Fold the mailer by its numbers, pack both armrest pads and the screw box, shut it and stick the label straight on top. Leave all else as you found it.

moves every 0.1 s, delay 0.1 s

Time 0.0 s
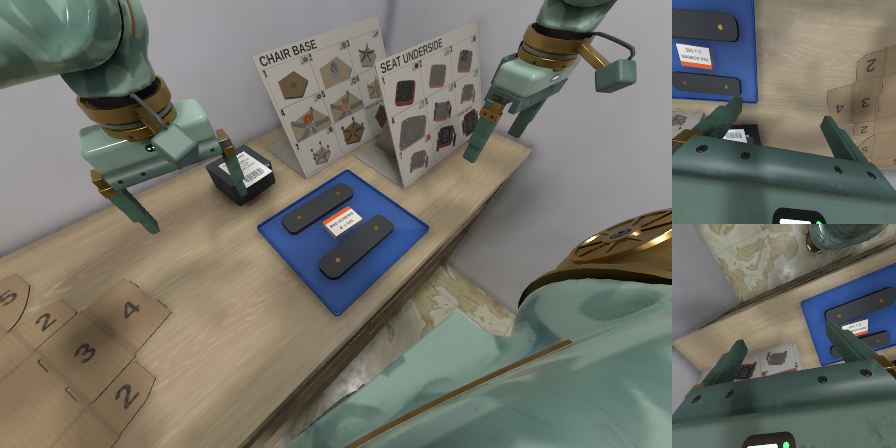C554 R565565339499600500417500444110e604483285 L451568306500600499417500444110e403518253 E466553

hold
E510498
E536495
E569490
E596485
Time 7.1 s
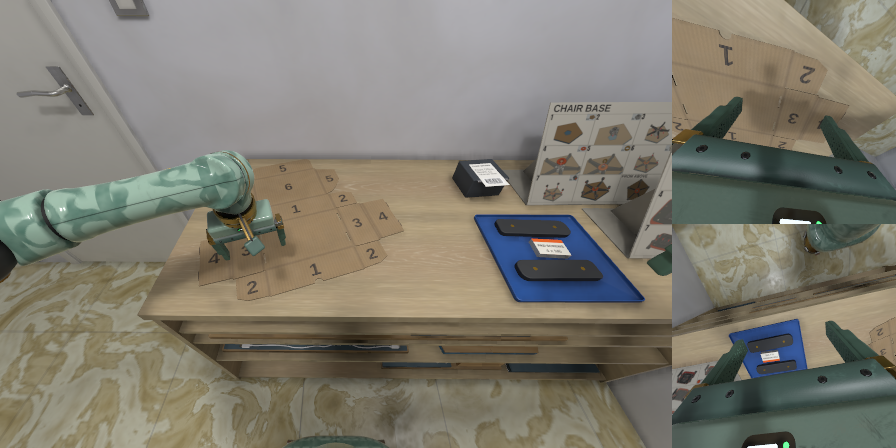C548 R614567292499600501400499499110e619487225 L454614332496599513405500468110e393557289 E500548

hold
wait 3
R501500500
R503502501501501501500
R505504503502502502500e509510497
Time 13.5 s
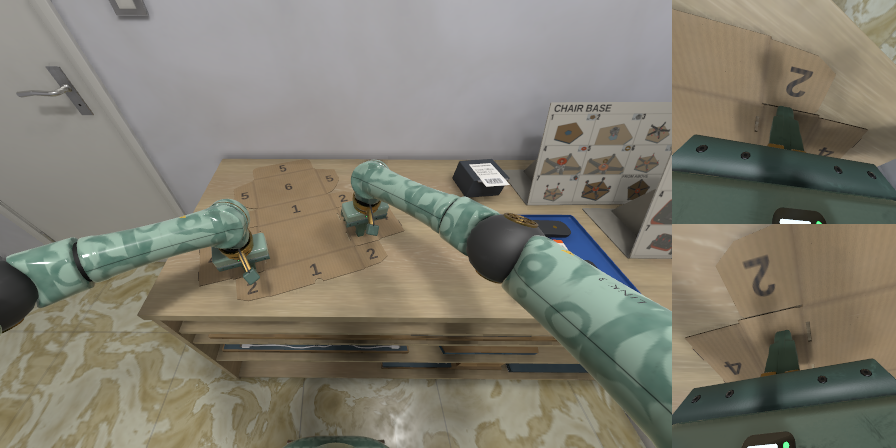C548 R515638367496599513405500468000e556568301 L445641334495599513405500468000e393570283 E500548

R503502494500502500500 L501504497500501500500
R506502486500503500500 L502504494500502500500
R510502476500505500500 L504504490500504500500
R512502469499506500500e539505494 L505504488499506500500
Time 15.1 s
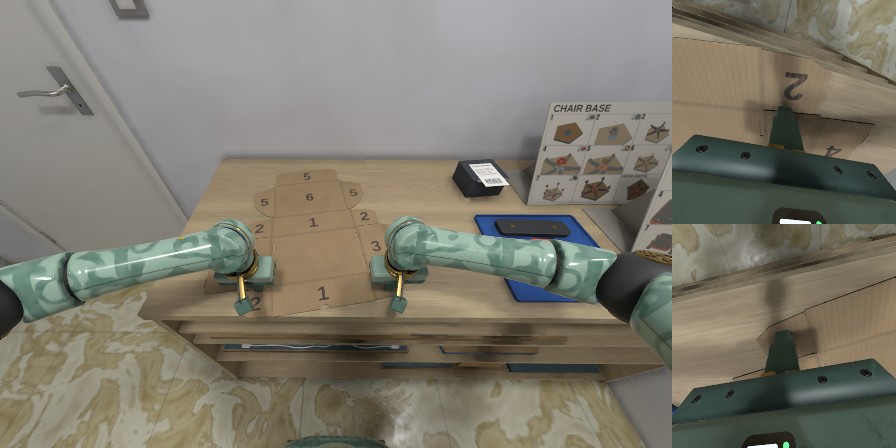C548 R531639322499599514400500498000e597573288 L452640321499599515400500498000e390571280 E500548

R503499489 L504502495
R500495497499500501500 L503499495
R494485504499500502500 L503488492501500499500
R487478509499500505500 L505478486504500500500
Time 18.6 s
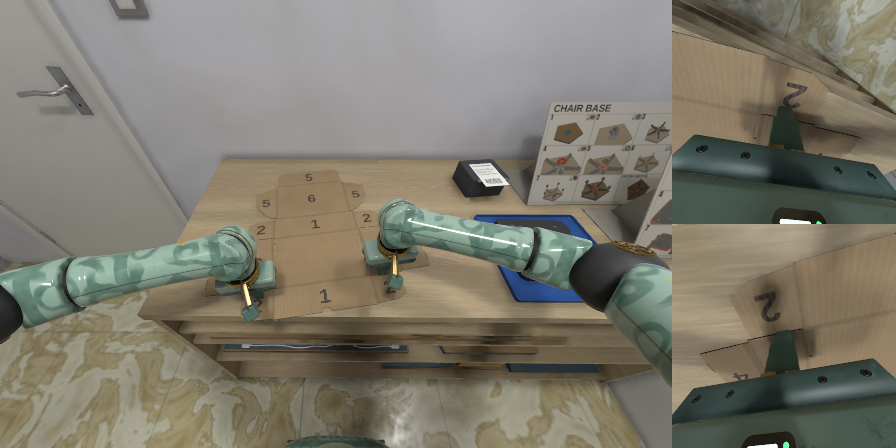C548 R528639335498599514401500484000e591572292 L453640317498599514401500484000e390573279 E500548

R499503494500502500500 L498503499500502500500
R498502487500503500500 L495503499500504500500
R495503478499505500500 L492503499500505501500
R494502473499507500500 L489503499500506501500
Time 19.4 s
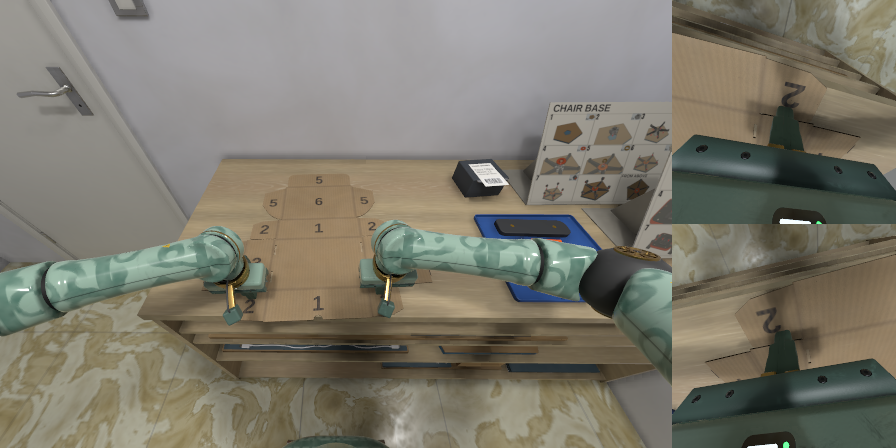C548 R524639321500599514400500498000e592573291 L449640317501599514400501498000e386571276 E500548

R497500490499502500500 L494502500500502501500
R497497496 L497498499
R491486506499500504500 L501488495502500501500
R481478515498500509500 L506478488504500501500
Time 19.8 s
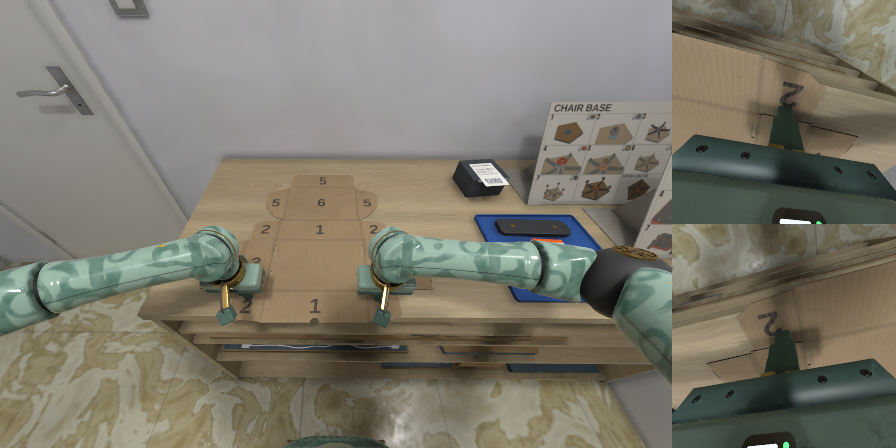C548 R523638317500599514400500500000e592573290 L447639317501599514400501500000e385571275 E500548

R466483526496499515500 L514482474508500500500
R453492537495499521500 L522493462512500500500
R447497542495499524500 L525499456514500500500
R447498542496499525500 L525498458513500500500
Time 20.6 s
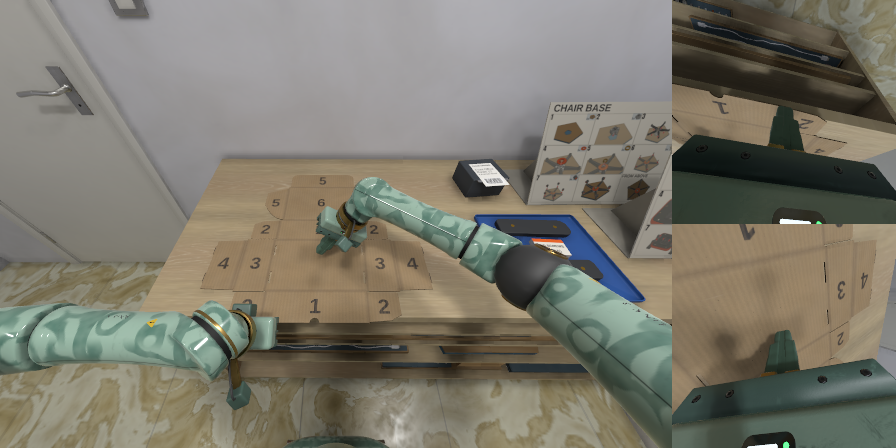C548 R486630347445583499417445501000e569578295 L460633296500592538400500500000e388578272 E500548

hold
L500500499
R500502500
R499512502
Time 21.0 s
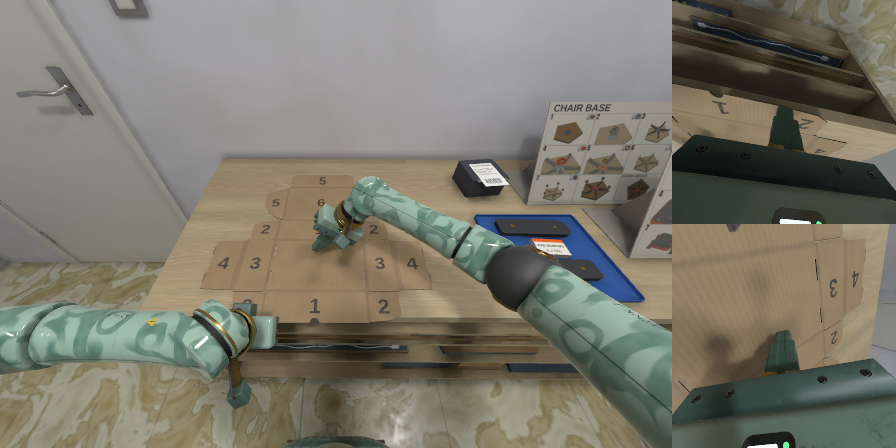C548 R484630348443582500418443501000e566579295 L460633296500593538400500500000e388578272 E500548

R498523502501500500500
R498526501
R500523500
R501518499
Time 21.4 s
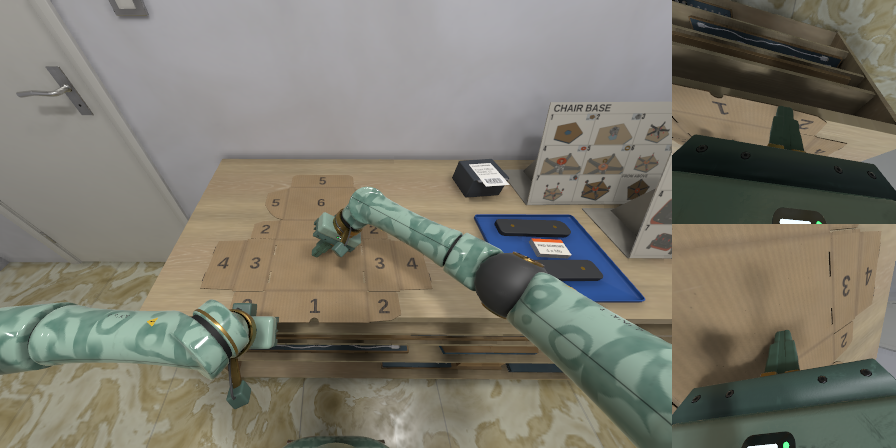C548 R484638349442581500419442500000e562581294 L460633296500593538400500500000e387578272 E500548

hold
R501515499499500498500
hold
hold
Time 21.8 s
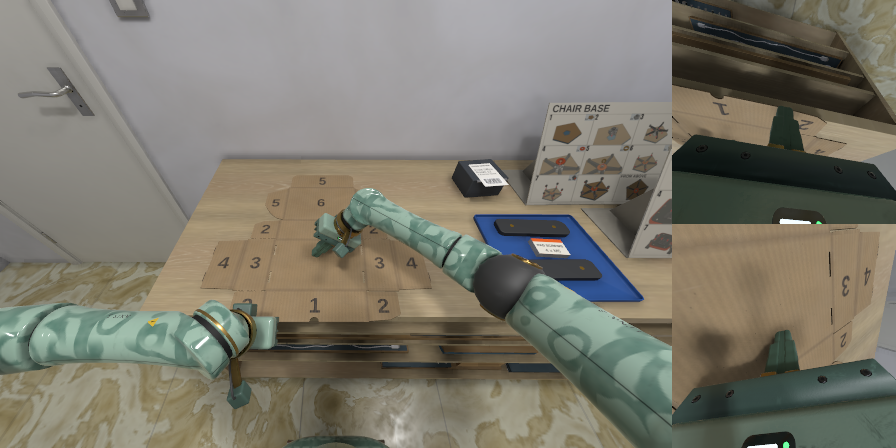C548 R483638349441581501419441500000e561582294 L459633296500593538400500500000e387578272 E500548

L499517505506500500500e500506494
L499533509511500499500e501513488
L499530513510500499500e502511491
L499515517506500500500
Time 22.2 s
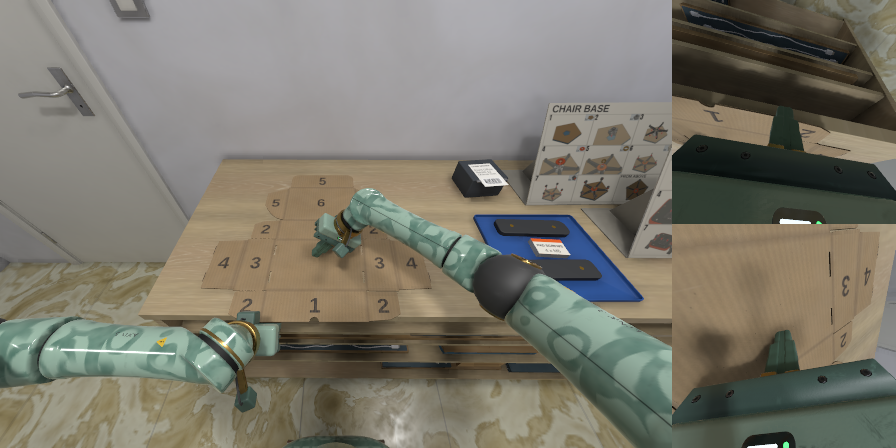C548 R484638350441581501419441500000e561582294 L459642298500588547400500500000e388581270 E500548

L500499512
L500486507499500500500
L500475511495500500500
L499469516491500500500
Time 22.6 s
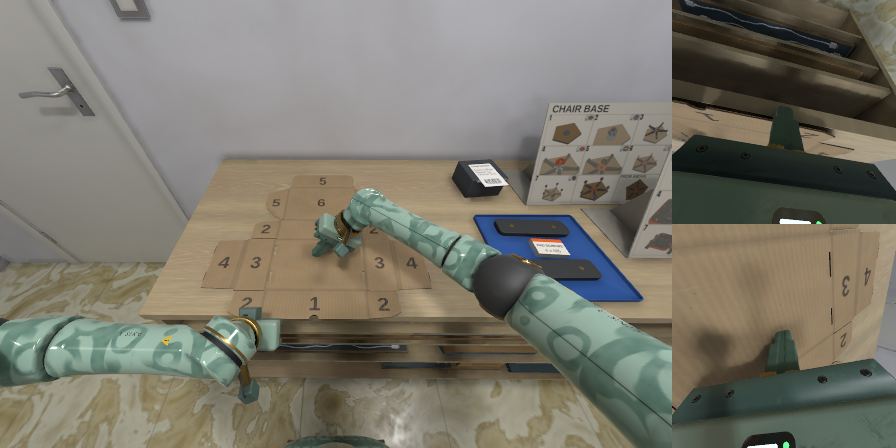C548 R484638350441581501419441500000e561582294 L459640302500588547400500500000e388581270 E500548

L500470523486500500500
L500476527483500500500
L500481533482500500500
L500488536482500500500
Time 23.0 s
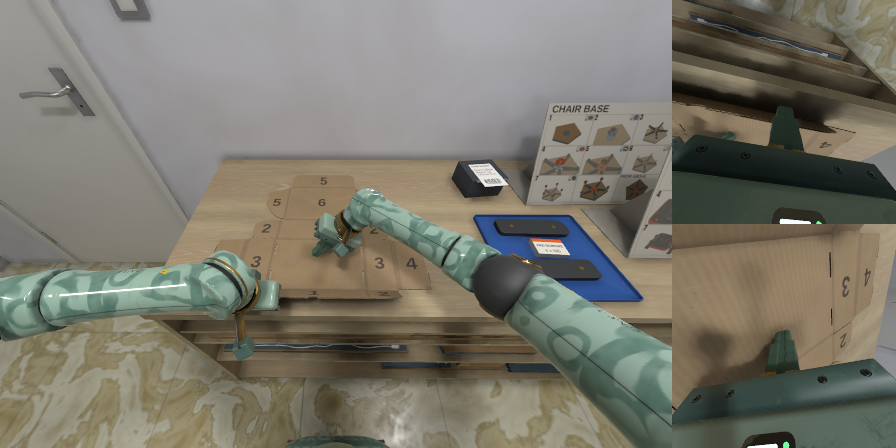C548 R484638350441581501419441500000e561582294 L459629310500596528400500500000e388572278 E500548

L500496538482500500500
L500504537483500500500
L500512535489500499500
L500518533495500499500
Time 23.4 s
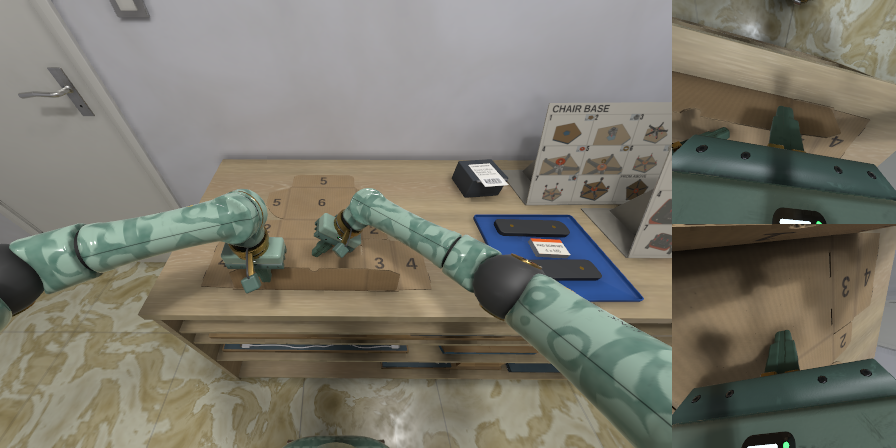C548 R484638350441581501419441500000e561582294 L459628324500600503400500500000e395567287 E500548

L500520524
L500517514500500500500
L499513509
R500516498 L499509507
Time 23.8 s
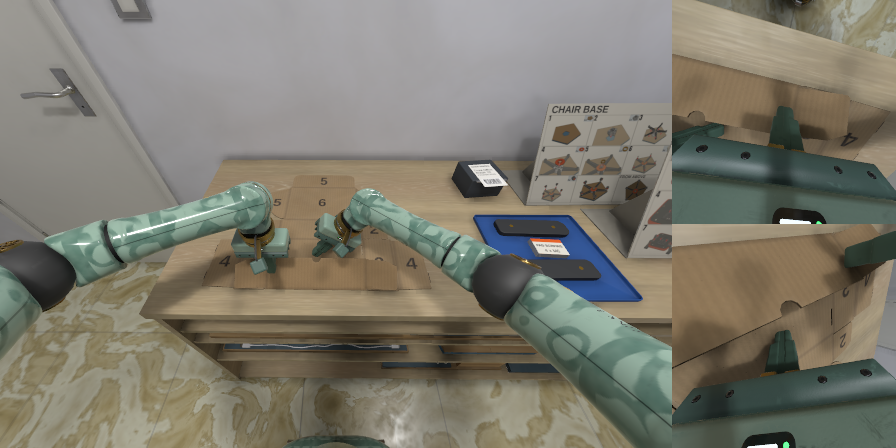C548 R484638351441581502419441500000e561582295 L459634332500600499400500500000e401570291 E500548

R500517498 L497492502
L495474500501499500540
L489468511
R501516498 L483473524500500500500
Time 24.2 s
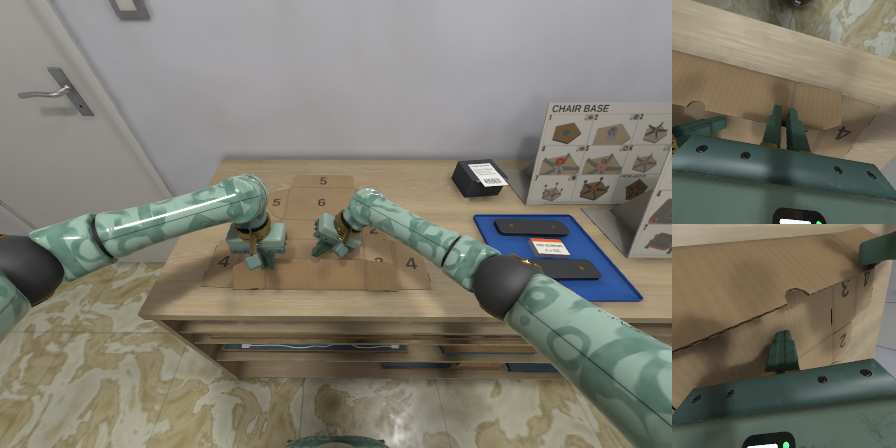C548 R483638350441581501419441500000e561582294 L458627331500600500400500499024e399567290 E500548

L479486538
L477498546500500499500
L479510548502500498500
L481518549503500497500
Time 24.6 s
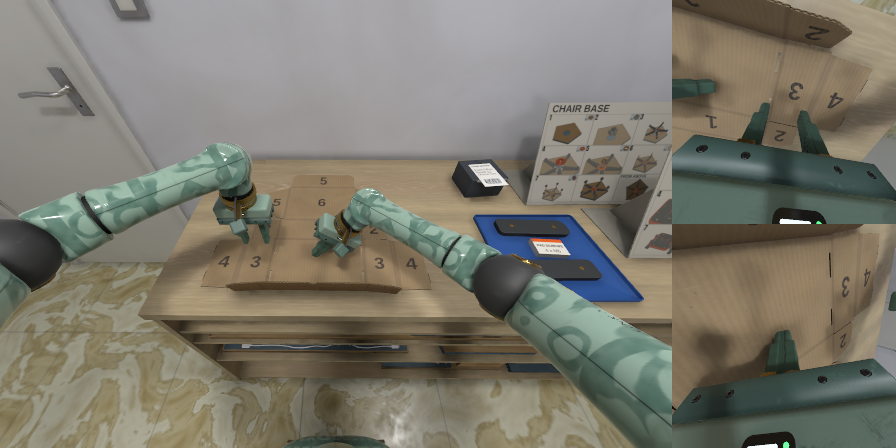C548 R483638350441581501419441500000e561582294 L449622347501600500400501499040e400562292 E500548

R501515498 L483523548503500496500
L484526545504500496500
L489529531
L494528516502500499500
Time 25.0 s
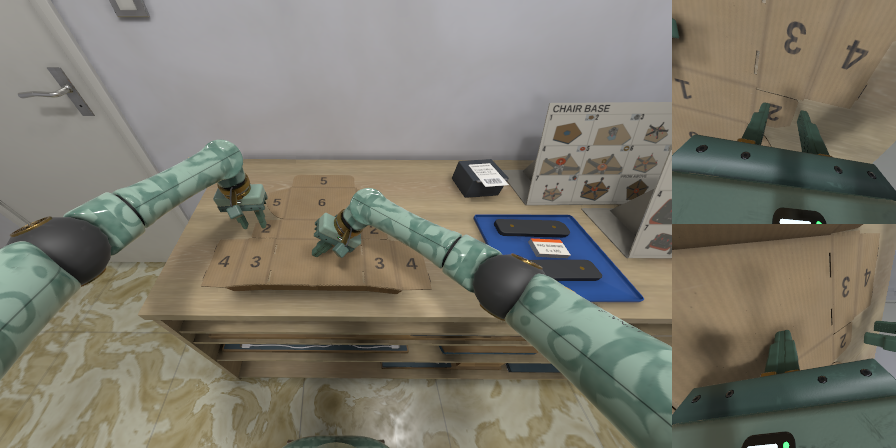C548 R484638350441581501419441500000e561582294 L442632365507600504400507500040e411566296 E500548

L498518507
hold
L499502502501500500500
hold
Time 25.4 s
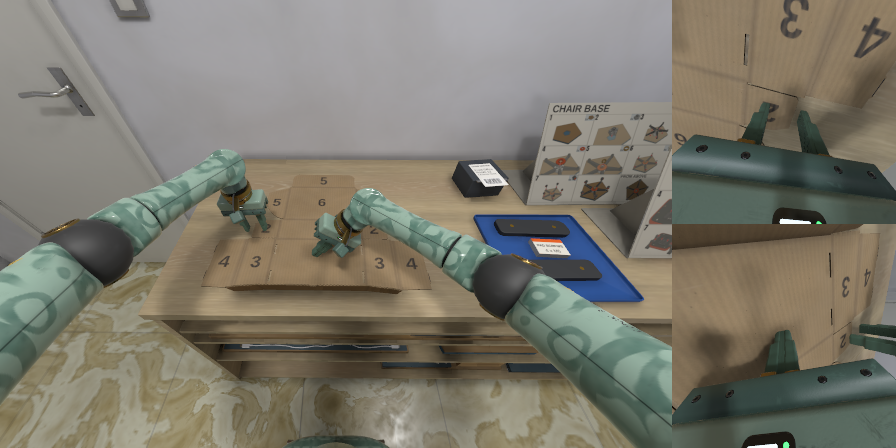C548 R484638350441581501419441500000e561582294 L441637368508600505400508500040e417568298 E500548

hold
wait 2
L500502502
L500503503
hold
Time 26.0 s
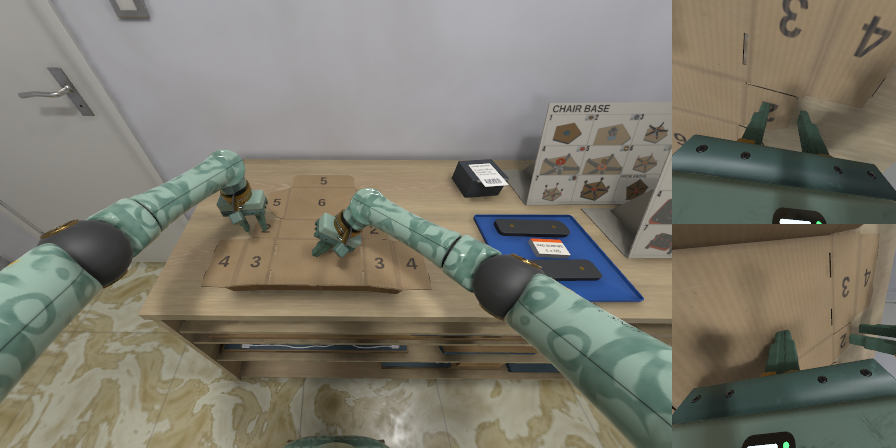C548 R484638350441581501419441500000e561582294 L441638368508600505400508500040e417568298 E500548

L500502502
hold
hold
L501506505500501500500
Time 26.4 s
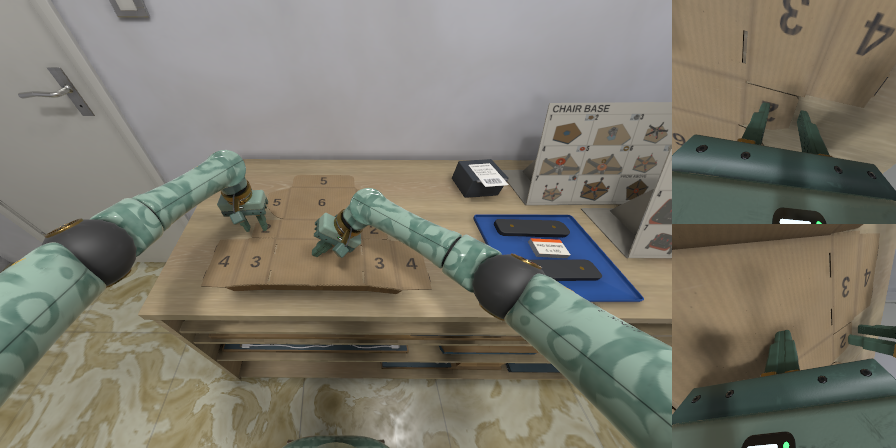C548 R484638350441581501419441500000e561582294 L441638368508600505400508500040e418568298 E500548

L501511507500502500500
L501510505
L500507502
L499505501
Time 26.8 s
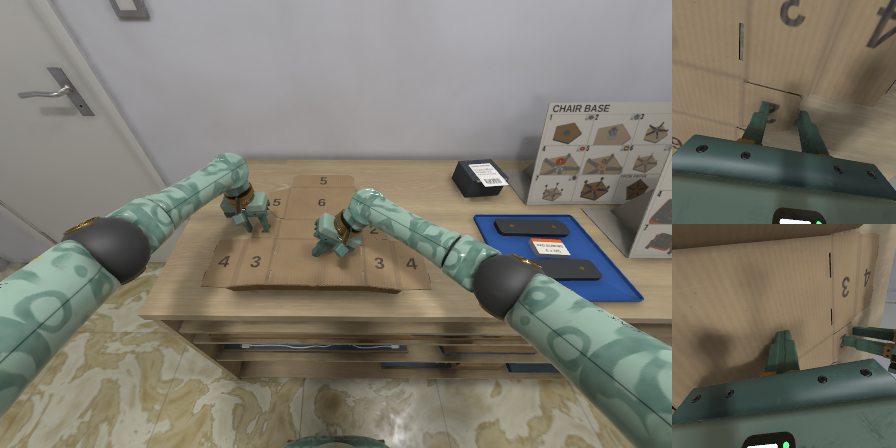C548 R483638350441581501419441500000e561582294 L441641370508600505400508502040e423568299 E500548

L499504501
hold
hold
R501516498 L502503501
L507502501
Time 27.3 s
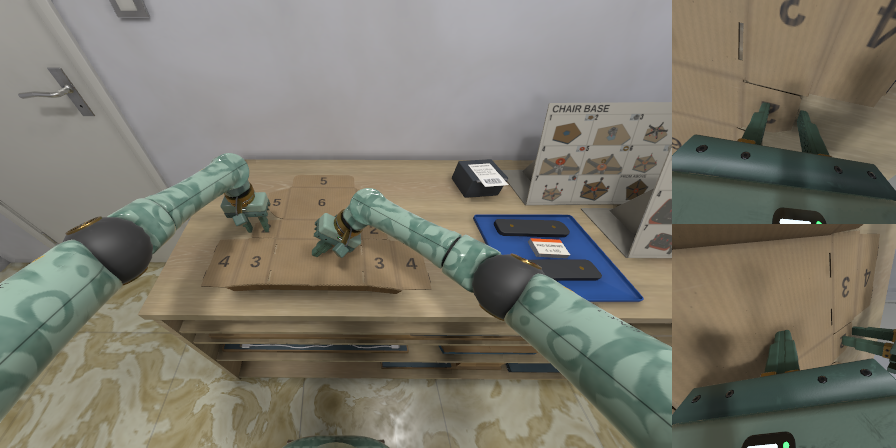C548 R483638350441581501419441500000e561582294 L441641370508600505400507502040e423568299 E500548

L511502501
L507501501
R500516498 L505500501
L504497501
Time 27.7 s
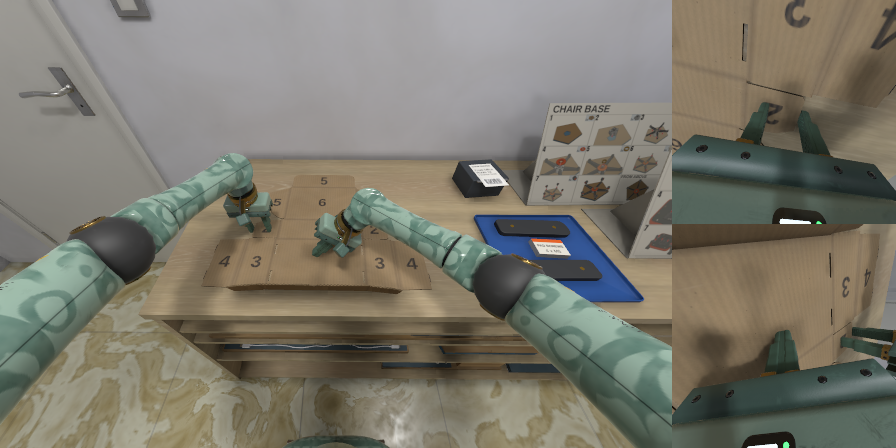C548 R484638350441581501419441500000e562582294 L443641370506600505400506502041e424568299 E500548

R500515498 L505492501
L506487501
L508483501
L510481501
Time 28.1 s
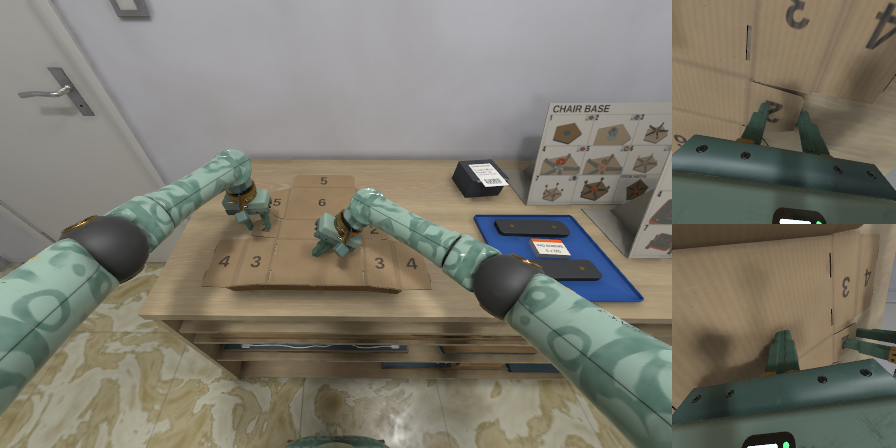C548 R484638350441581501419441500000e561582294 L443638370506600505400506502041e422567299 E500548

L509485501
hold
hold
hold
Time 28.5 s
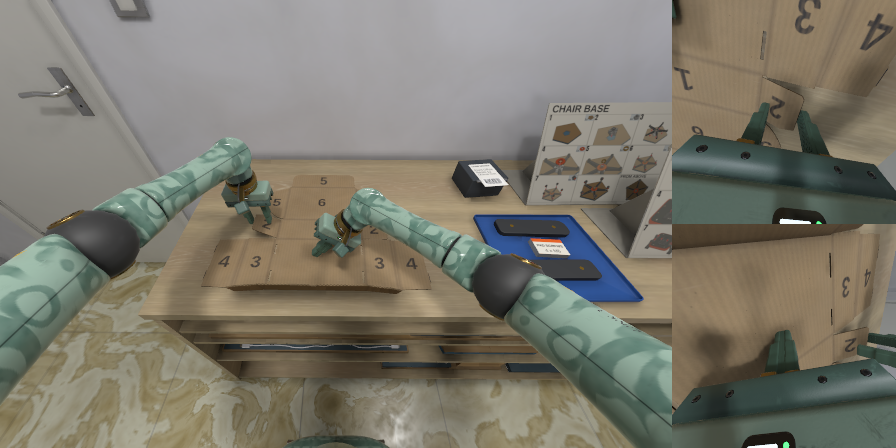C548 R484638350441581501419441500000e561582294 L445632370507600505400507502041e420565300 E500548

L492513501499500485500
L485523501499501474500
L491522502500501480500
L503513504501500492500
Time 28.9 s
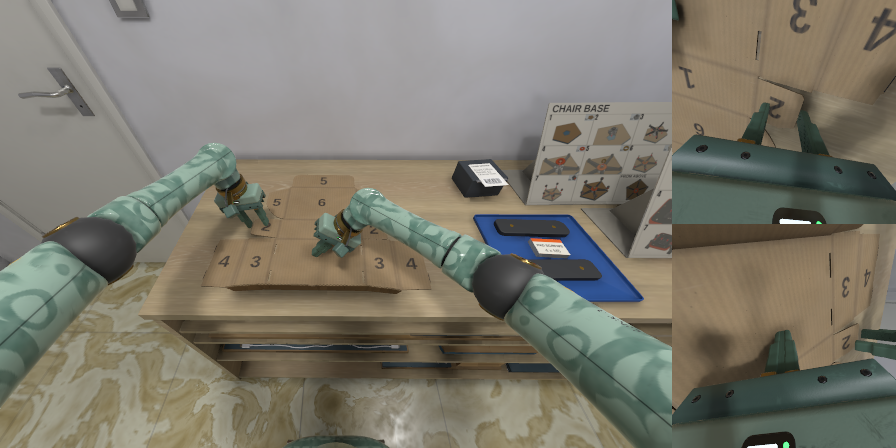C548 R484638350441581501419441500000e561582294 L442636370525597504403525502040e418568298 E500548

L509505504
L507500503501500500500
L508491504502500500500
L512484505503500500500
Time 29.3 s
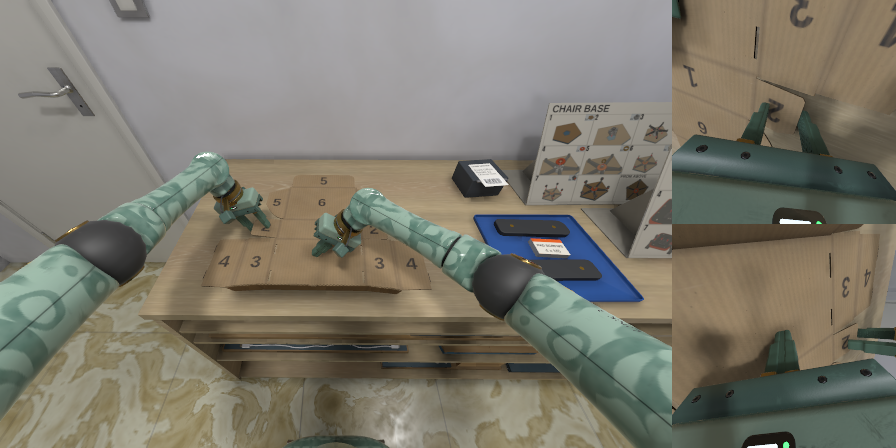C548 R484638350441581501419441500000e561582294 L443639371532595506405532502041e421569298 E500548

L518483507503500504500
L522486508503500509495
L525492509504499513500
L524498510504498515484
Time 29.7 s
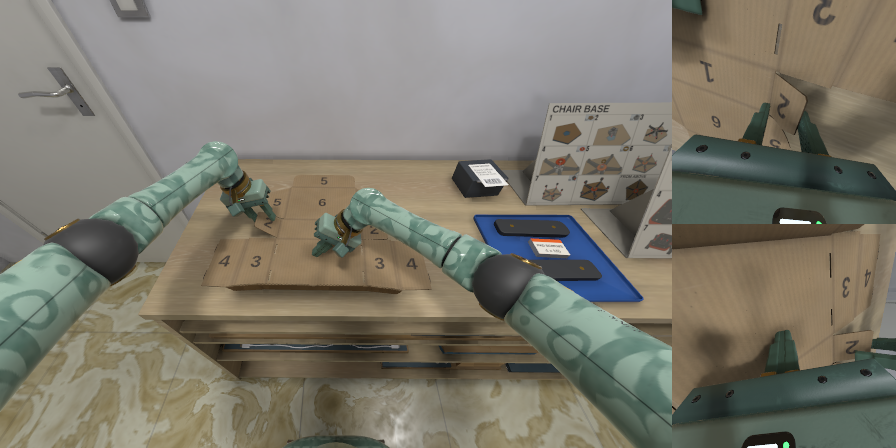C548 R484638350441581501419441500000e561582294 L449632373525596510403525503036e419568299 E500548

L520500510504498515500
L514501509504498513489
L503502506503499508500
L495501503501499503492
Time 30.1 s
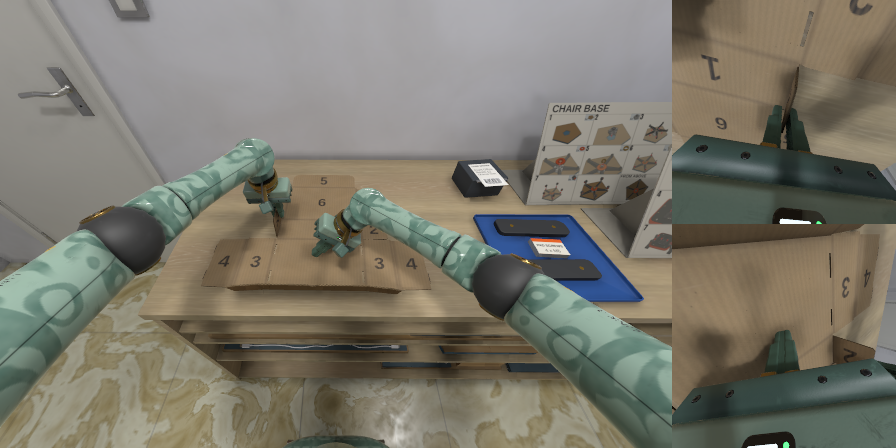C548 R483638350441581501419441500000e561582294 L457631376504599516400504501008e429565301 E500548

L494501502
hold
hold
L499496496
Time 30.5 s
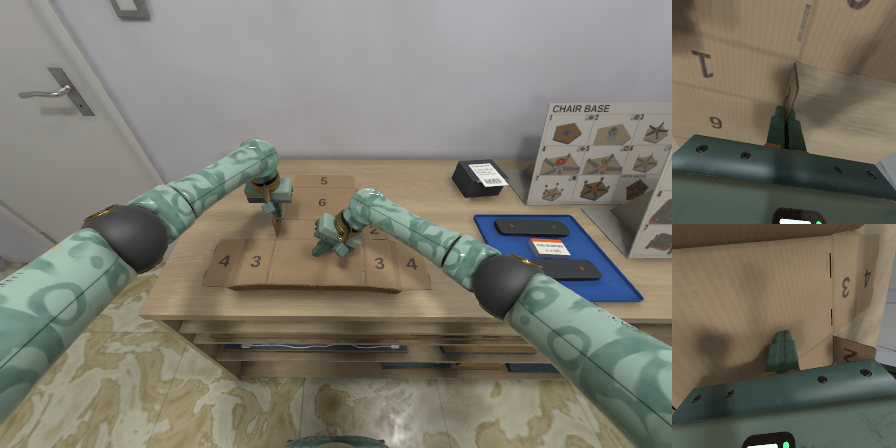C548 R484638350441581501419441500000e561582294 L456631377501598517400501501002e429565302 E500548

L499490490501500500504
L498486483506500500500e458502490
L498486479512500499504e451503484
L499489477516499499500e453505480
